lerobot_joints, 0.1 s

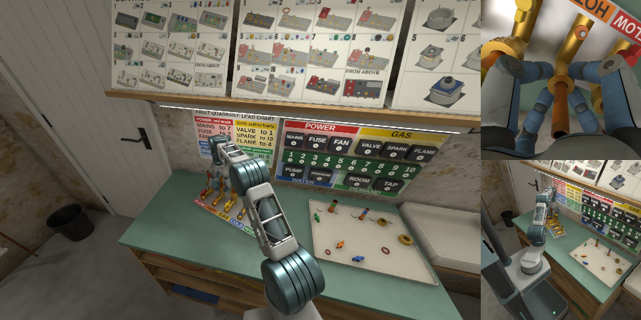R joints -33 -4 51 56 1 73 -16, 613 392 88, 0 0 -100, 62 78 0, 32, tips 0 -26 158, 26 0 157, 0 25 157, -24 0 158. Torso joints 550. Base. Camera 25 180 735, 78 15 -61, 19 -98 0
{"j1.pos": -32.8, "j2.pos": -3.6, "j3.pos": 51.0, "j4.pos": 55.8, "j5.pos": 0.8, "j6.pos": 73.0, "j7.pos": -16.1, "grip.pos": 20, "thumb_x.pos": 0.0, "thumb_y.pos": -26.3, "thumb_z.pos": 157.6, "index_x.pos": 26.2, "index_y.pos": 0.0, "index_z.pos": 157.3, "middle_x.pos": 0.0, "middle_y.pos": 24.5, "middle_z.pos": 157.4, "ring_x.pos": -24.2, "ring_y.pos": 0.0, "ring_z.pos": 157.6, "t1.pos": 549.8, "forward.pos": 0.0, "left.pos": 0.0, "turn_left.pos": 0.0}

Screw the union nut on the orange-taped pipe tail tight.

{"j1.pos": -33.3, "j2.pos": -2.7, "j3.pos": 51.5, "j4.pos": 55.0, "j5.pos": 0.1, "j6.pos": 73.8, "j7.pos": -11.3, "grip.pos": 12, "thumb_x.pos": 0.0, "thumb_y.pos": -19.3, "thumb_z.pos": 154.6, "index_x.pos": 15.2, "index_y.pos": 0.0, "index_z.pos": 152.3, "middle_x.pos": 0.0, "middle_y.pos": 13.5, "middle_z.pos": 152.4, "ring_x.pos": -13.2, "ring_y.pos": 0.0, "ring_z.pos": 152.6, "t1.pos": 549.7, "forward.pos": 0.0, "left.pos": 0.0, "turn_left.pos": 0.0}
